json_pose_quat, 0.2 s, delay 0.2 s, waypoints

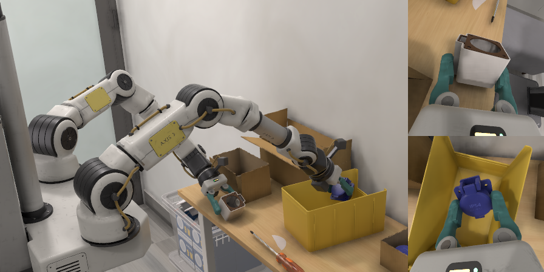R 690 -194 129, 63 5 -78, 28 -95 16, 44. L 498 64 33, 8 -85 -53, -100 -9 -1, 65. Camera -306 -1355 939, 43 82 -39, 86 -49 -8
{"right": {"position": [0.690, -0.194, 0.129], "rotation": [0.028, 0.929, 0.160, 0.333], "gripper": 0.044}, "left": {"position": [0.498, 0.064, 0.033], "rotation": [0.325, 0.642, -0.592, 0.363], "gripper": 0.065}}

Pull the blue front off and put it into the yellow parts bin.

{"right": {"position": [0.716, -0.192, 0.064], "rotation": [0.031, 0.924, 0.158, 0.347], "gripper": 0.034}, "left": {"position": [0.498, 0.064, 0.032], "rotation": [0.325, 0.643, -0.592, 0.361], "gripper": 0.055}}
